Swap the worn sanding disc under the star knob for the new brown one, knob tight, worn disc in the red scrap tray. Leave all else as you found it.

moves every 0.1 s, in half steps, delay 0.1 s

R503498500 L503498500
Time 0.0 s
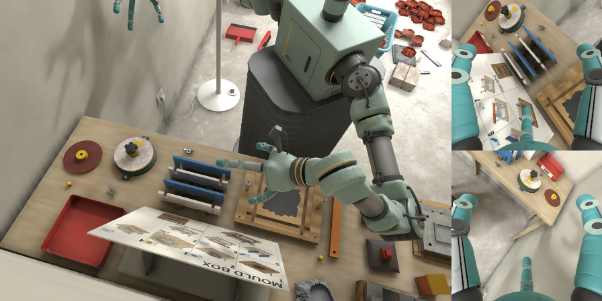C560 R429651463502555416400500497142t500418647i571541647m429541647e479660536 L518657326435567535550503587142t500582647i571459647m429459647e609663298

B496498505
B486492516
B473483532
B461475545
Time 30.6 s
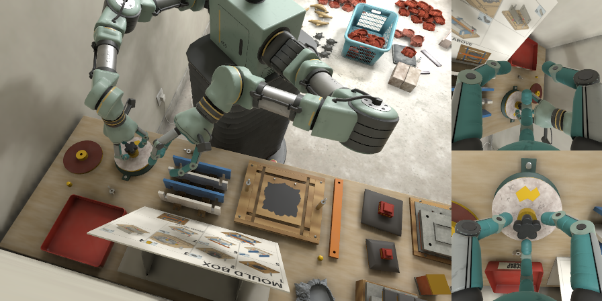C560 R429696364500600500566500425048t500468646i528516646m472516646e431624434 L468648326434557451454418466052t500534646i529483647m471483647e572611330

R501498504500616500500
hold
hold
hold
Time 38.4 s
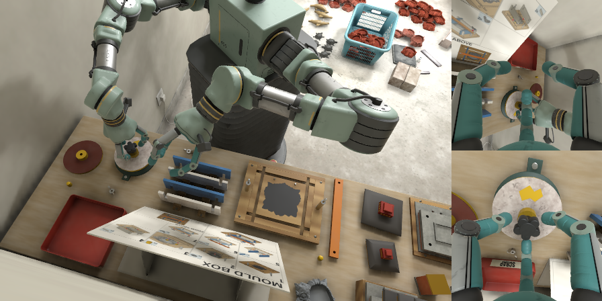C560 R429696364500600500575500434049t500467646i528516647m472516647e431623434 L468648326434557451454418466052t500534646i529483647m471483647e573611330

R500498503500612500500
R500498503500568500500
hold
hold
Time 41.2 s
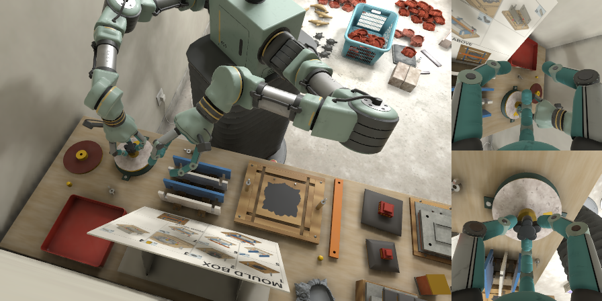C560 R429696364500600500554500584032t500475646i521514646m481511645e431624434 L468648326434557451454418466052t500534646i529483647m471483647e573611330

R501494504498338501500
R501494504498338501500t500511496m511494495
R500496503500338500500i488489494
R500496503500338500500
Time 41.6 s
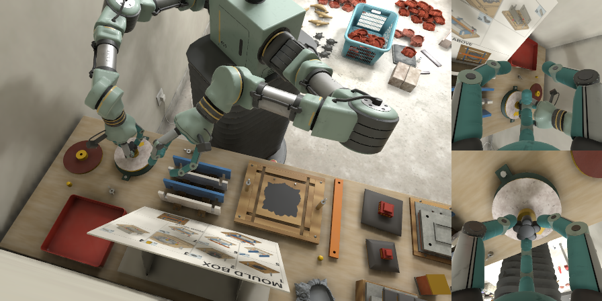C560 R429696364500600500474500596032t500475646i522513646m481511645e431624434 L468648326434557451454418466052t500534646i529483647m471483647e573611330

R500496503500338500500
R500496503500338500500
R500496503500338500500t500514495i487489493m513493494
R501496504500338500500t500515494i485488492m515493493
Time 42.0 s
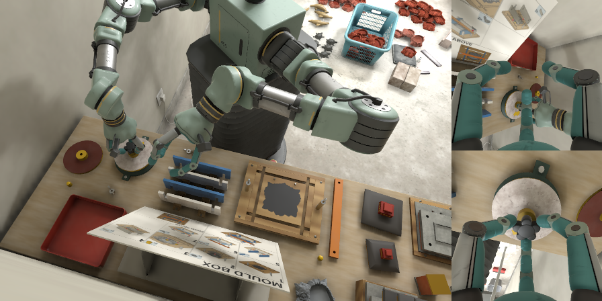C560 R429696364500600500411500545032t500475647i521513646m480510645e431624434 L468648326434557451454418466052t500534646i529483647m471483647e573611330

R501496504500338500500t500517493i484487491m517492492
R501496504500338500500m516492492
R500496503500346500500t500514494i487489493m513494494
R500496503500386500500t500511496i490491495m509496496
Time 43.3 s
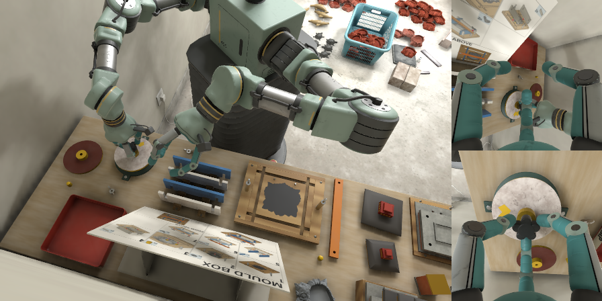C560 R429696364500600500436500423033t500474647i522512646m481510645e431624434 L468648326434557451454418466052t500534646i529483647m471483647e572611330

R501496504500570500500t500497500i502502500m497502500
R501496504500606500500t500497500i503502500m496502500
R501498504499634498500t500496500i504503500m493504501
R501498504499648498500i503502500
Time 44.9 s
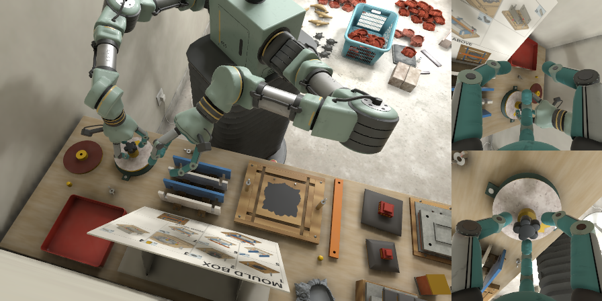C560 R429695364500600500523500597049t500467647i528516647m472516647e431624434 L468648326434557451454418466052t500534646i529483647m471483647e573611330

R501498504500656500500
R501498504500656500500
R501498504500656500500
R501498504500648500500
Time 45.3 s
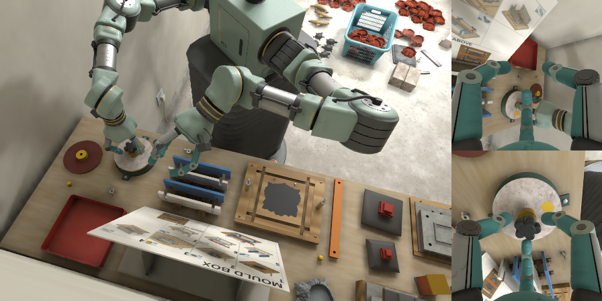C560 R429695364500600500591500541049t500467647i528516647m472516647e431624434 L468648326434557451454418466052t500534646i529483647m471483647e573611330

R500498503500610500500
R500496503500566500500
R501496502500530500500
hold
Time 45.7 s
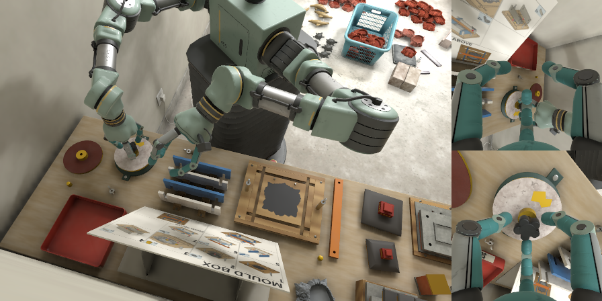C560 R429695364500600500599500489049t500467647i528516647m472516647e431624434 L468648326434557451454418466052t500534646i529483647m471483647e573611330

hold
R501498504
hold
Rt500505500i496498500m504498500
Rt500513500i490494500m510494500
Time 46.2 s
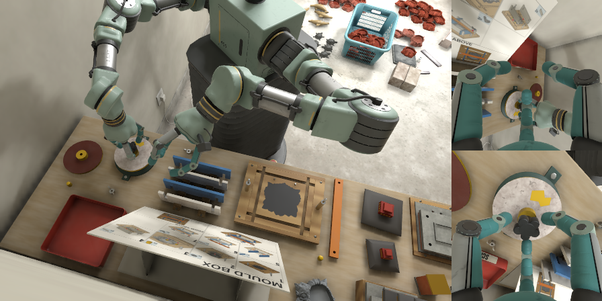C560 R429695364500600500599500484049t500467647i528516647m472516647e431624434 L468648326434557451454418466052t500534646i529483647m471483647e573611330

Ri490494500m510494500
Rt500508497i490494496m510494496
Rt500514491i478487487m521488487
Rt500520488i472484482m528484482
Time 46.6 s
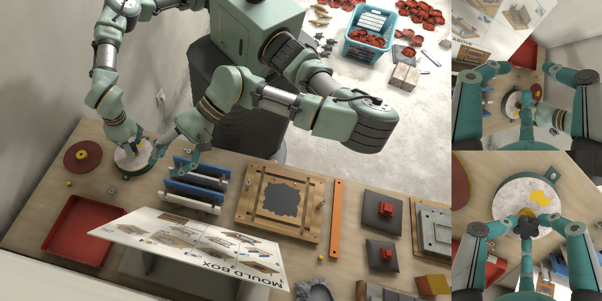C560 R430695364500600500599500484033t500477647i522513647m478512647e431624434 L468648326434557451454418466052t500534646i529483647m471483647e573611330

R500496503498492501500t500523487i469483479m531483479
R498494504498454501500t500526485i466480475m534481475
R498494504498408501500t500527484i465479474m535480474
R500494503500372500500
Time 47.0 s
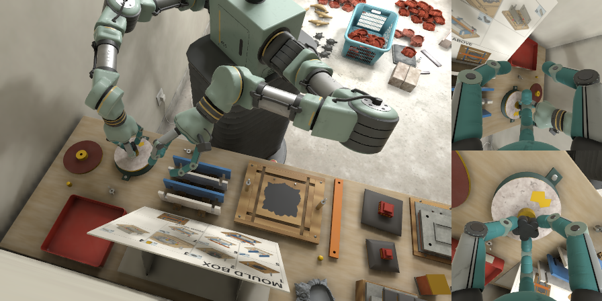C560 R430696364500600500599500489030t500479645i521512646m479512645e431624434 L468648326434557451454418466052t500534646i529483647m471483647e572611330

R500494503500352500500
R500494503500342500500
R500494503498340501500
R500494503498338501500
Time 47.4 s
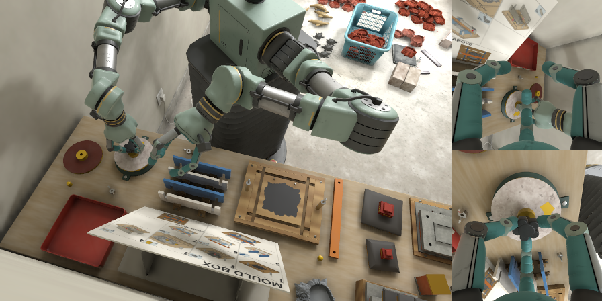C560 R430696364500600500584499555030t500479645i521512646m479512645e431624434 L468648326434557451454418466052t500534646i529483647m471483647e572611330

R500494503498338501500
R498494501500338500500
R500494503500340500500
R500494503500340500500
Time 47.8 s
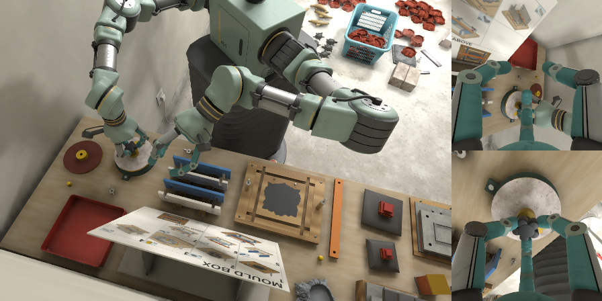C560 R429696364500600500505500600030t500479645i520513646m479512645e431624434 L468648326434557451454418466052t500534646i529483647m471483647e572611330

R501494502499340498500
R501494502499338498500
R501492502499338498500
R501490502499338498500
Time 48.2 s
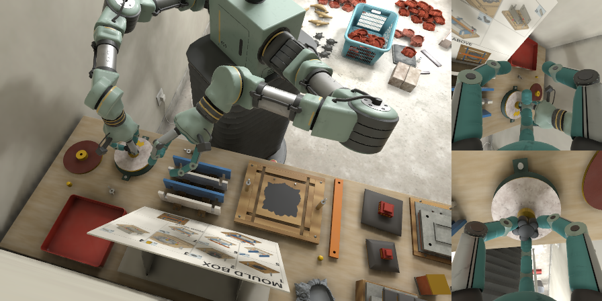C560 R429696364500600500429500571030t500479645i520513646m479512645e431624434 L468648326434558451454418466052t500534646i529483647m471483647e573611330

R503488503500340500500
R503486503500340500500
R501490504500346500500
R501494504500384500500
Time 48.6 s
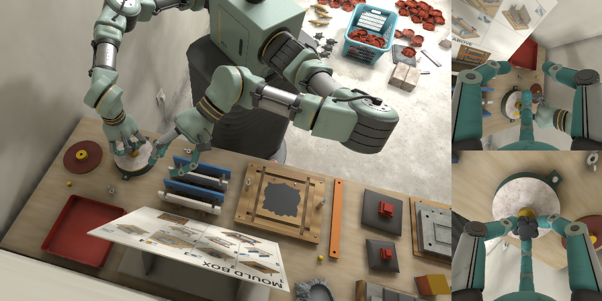C560 R429694364500600500400500495030t500479645i520512646m479512645e431624434 L468648326434557451454418466052t500534646i529483647m471483647e573611330

hold
R501496504
hold
hold
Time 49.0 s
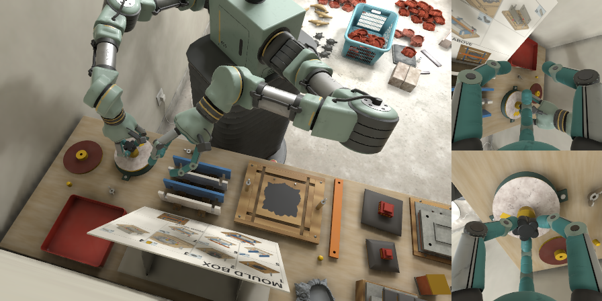C560 R429694364500600500410500457030t500479645i520512646m479512645e431623434 L468648326434557451454418466052t500534646i529483647m471483647e573611330

Rt500526485i466478473m536480473
R501494504
R501472504
R500446503497500500500
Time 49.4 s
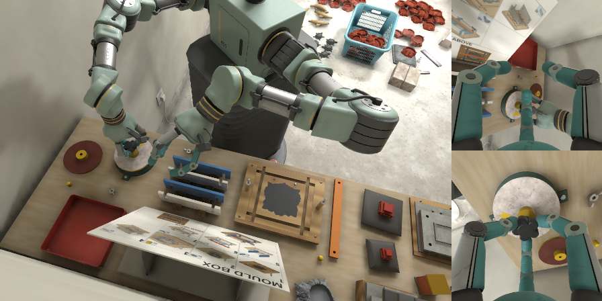C560 R429694364500600500410500456030t500479645i521512646m479512645e431623434 L468648326434557451454418466052t500534646i529483647m471483647e573611330

R498406494490500501500
R496374485480500504500 L500498506
R493348470464500510500 L487508516500502500500
R489334457448500513500 L472520532500504500500
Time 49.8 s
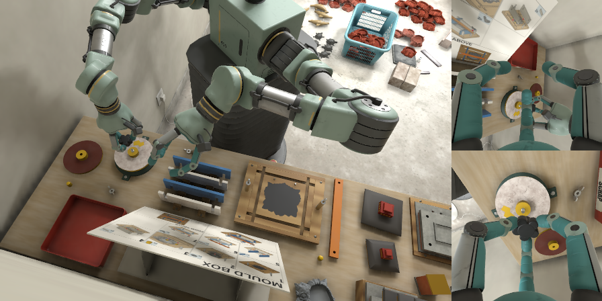C560 R429683363499600496410498457030t500479645i521512646m479512645e432617436 L468648326434557451454418466052t500534646i529483647m471483647e572611330

R486326446436500517500 L446538554500508500500
R485322442430500517500 L424556574500510500500
R485320439428500517500 L404570591500512500500
R487322438428500517500 L395580602500514500500
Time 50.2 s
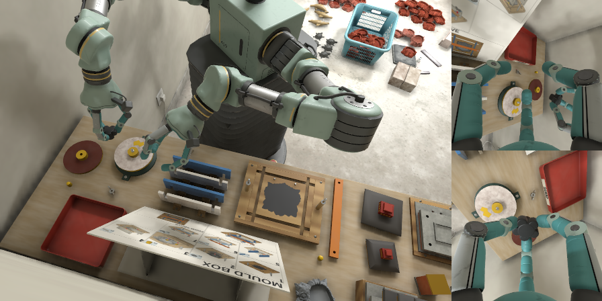C560 R426655353490593464411476461030t500479645i521512646m479512645e430606444 L460654334433558454453418467052t500534646i529483647m471483647e564609329

R485328439429500518500m534479474 L389586607500514500500
R486338443433500517500 L389588610500514500500
R490366454445498515500 L392592607500514500500
R493396467458498509500 L398594602501514502500
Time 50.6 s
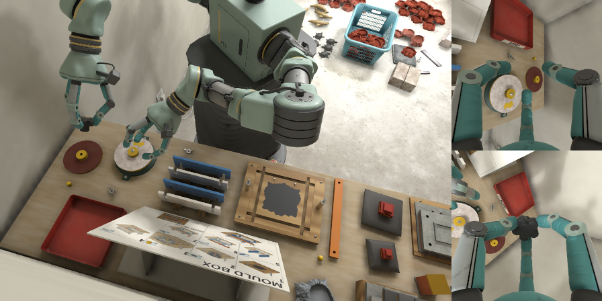C560 R424629343483573434414456474030t500478645i521512645m479511645e430599451 L444667349430558458450418471052t500534646i529483647m471483647e538607331

R497436481474500506500 L415602588501512502500
L435606568500510503500
L459598545
R501494502 L478580527
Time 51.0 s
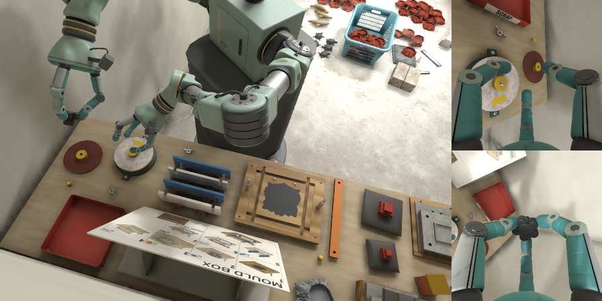C560 R423619339480562424416450480030t500478645i521512645m479511645e430598452 L430683362427558462449418474052t500534646i529483647m471483647e515616335

L492550512500502500500
L498526507
hold
hold
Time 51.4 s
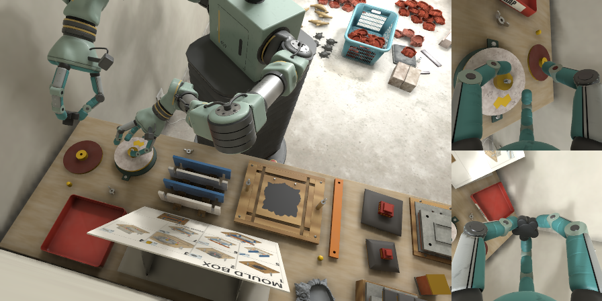C560 R423619338480562424416449481030t500478645i521512645m479511645e430597452 L428691364427557463449418474052t500534646i529483647m471483647e509624336

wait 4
L501498502
hold
hold
L503508503
L504518502
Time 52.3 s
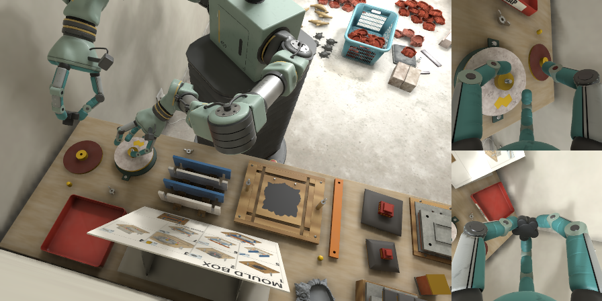C560 R423619339480562424416449481030t500478645i521512645m479511645e430598452 L429691364427558463448418474052t500534646i529483647m471483647e509624336

L505530503
L505534503
L504536505
L504532505
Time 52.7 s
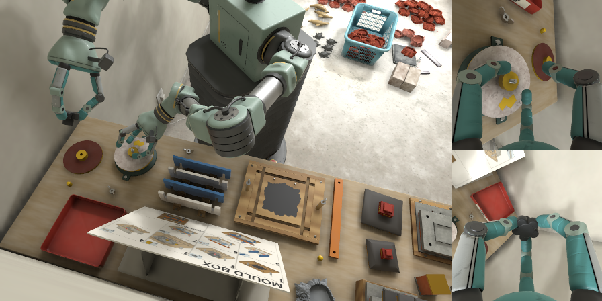C560 R423619339480562424416449481030t500478645i521512645m479511645e430598452 L429695364427558463448418474052t500534646i529483647m471483647e508628335

L504524505
hold
hold
hold
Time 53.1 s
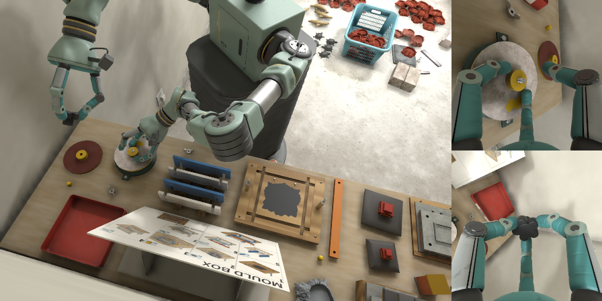C560 R423619339480562424416449480030t500478645i521512645m479511645e430598452 L429700364427557463449418474052t500534646i529483647m471483647e507631335

hold
hold
Li494504501m506504501
hold
Li493504500m507504500
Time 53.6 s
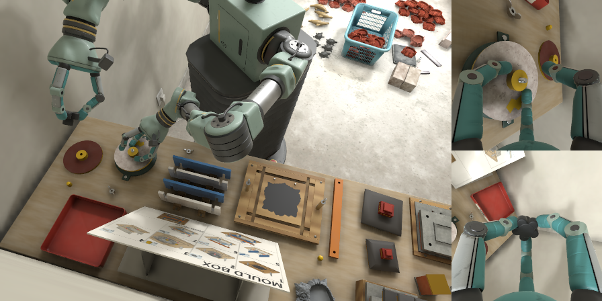C560 R423619339480562424416449480030t500478645i521512645m479511645e430598452 L429700364427558463448418474048t500534646i527485647m473485647e507632335

Li492505499m508505499
Li491505499m509505499
Rt500526486m534479473
Li490504498m510503498
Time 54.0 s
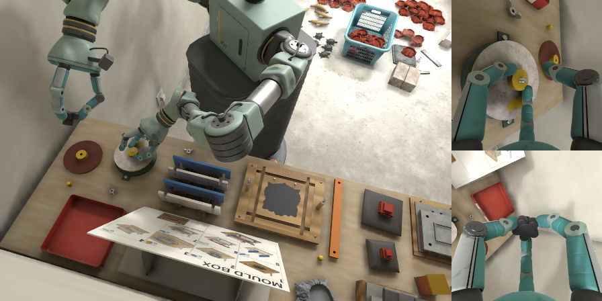C560 R423619339480562424416449480030t500478645i521512645m479511645e430598452 L430700364427558463448418474041t500534646i523488648m477488648e507632335

Li489503497m511503497
hold
hold
L498480501e500482506
L498462501
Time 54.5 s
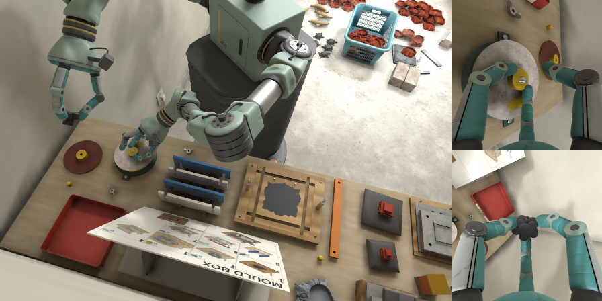C560 R423619339480562424416449481030t500478645i521511645m479511645e430598452 L430700364427558463448418474040t500534646i522488649m478489649e507632335

L498440501
L497426497
L485424470500490500500
L473434437500480500500
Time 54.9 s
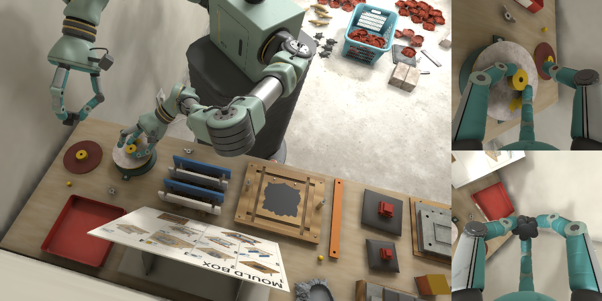C560 R423619339480562424416449481030t500478645i521511645m479511645e430598452 L429694364427558463448418474040t500534646i522488649m478488649e508626336

L456456398500468500500
L444478369500458500500
L436494350500454500500
L432502342498450501500
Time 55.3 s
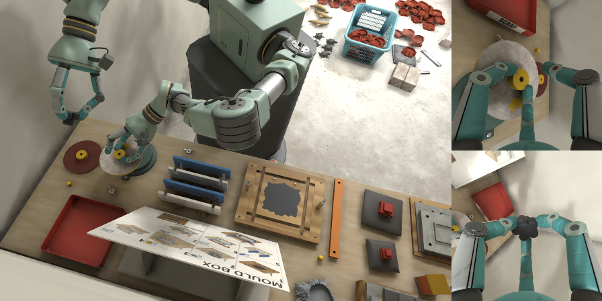C560 R423619339480562424416449481030t500478645i521511645m479511645e430598452 L425687354431558456451418469040t500534646i522489649m478489649e510620336

L433504340498450501500
L434506338498450501500
L435504343498452501500
L440504352500454500500
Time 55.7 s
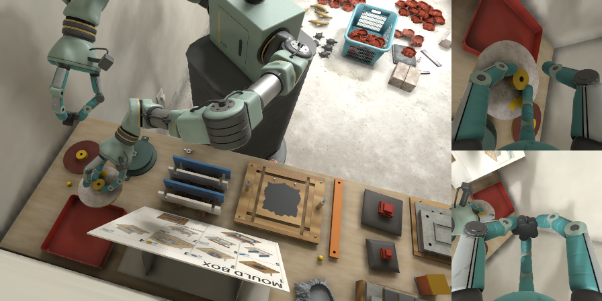C560 R423619338480562424416449481030t500478645i521511645m479511645e430598452 L414687326447558438462418457040t500534646i522489649m478489649e505624338

Rm534479474 L449502378500460500500
L461502407498470501500
L478500446498482501500
L490498472
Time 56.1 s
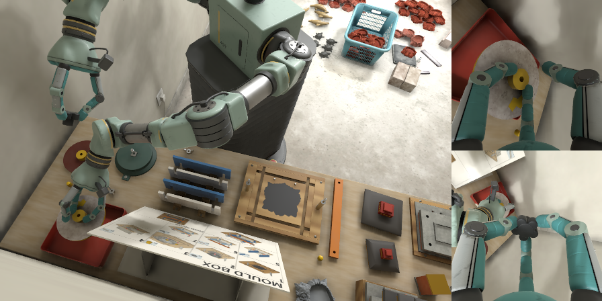C560 R423619338480562424416449481030t500478645i521511645m479511645e430598452 L405688305462558428472419449040t500534646i522489649m478489649e495631344

L498496491
hold
hold
hold
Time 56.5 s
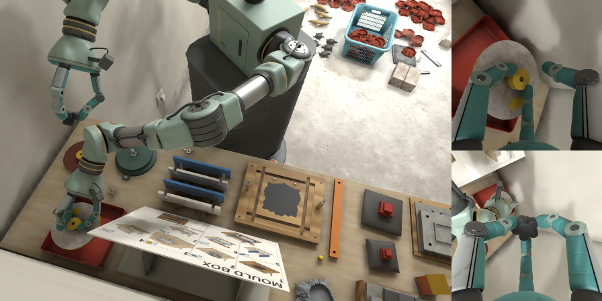C560 R423619339480562424416449480030t500478645i521511645m479511645e430598452 L404689301464558427475418448040t500534646i522489649m478489649e493633345

L503514503
L504532505e487522506
L507556505e487532506
L507568505498500501500
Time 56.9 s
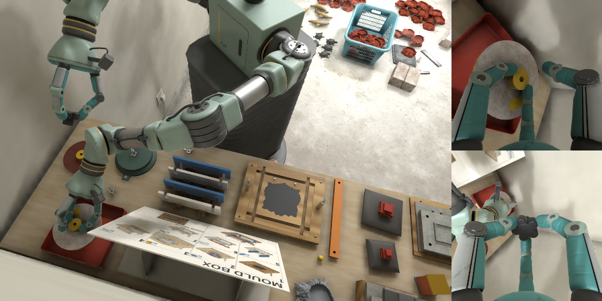C560 R423619339480562424416449481030t500478645i521511645m479511645e430598452 L404692301464557426475418448040t500534646i522489649m478489649e493635345

L507566505
L507558505
L504542505
L504530505
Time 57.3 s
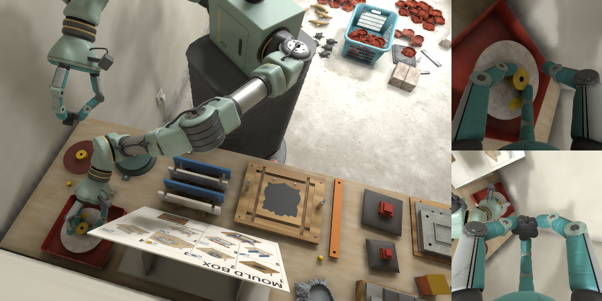C560 R423619338480562424416449481030t500478645i521511645m479511645e430597452 L405701301464557426475418449040t500534646i522489649m478489649e492640346

L503516503
L503508503
hold
hold
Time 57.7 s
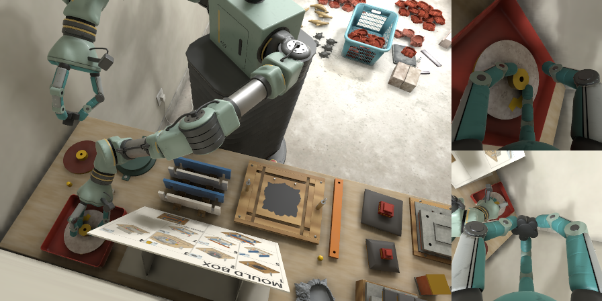C560 R423619339480562424416449481030t500478645i521511645m479511645e430597452 L405705301464557426475418449040t500534646i522489649m478489649e491642346

hold
Li495501499m506501499
L503494503i500499500m500499500
L503476503t500502500i501499500m499499500
L502454506t500503500i502498500m498498500
L499426514500502500500t500505500i503498499m497498499
L495410531500508500500t500505500i507495499m493495499
